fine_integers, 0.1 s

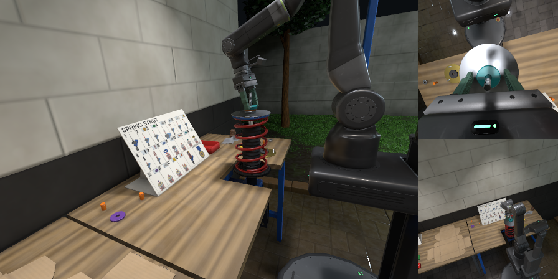R 400 -31 299, -26 4 -97, 16 99 0, 70. Base. Camera 165 751 418, 47 -83 -30, -88 -47 -8
39995,-3105,29909,-2292,-28710,-300,6984,0,0,0

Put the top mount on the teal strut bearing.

39924,-3082,30590,-2286,-28724,-305,6984,-21,-1,-2
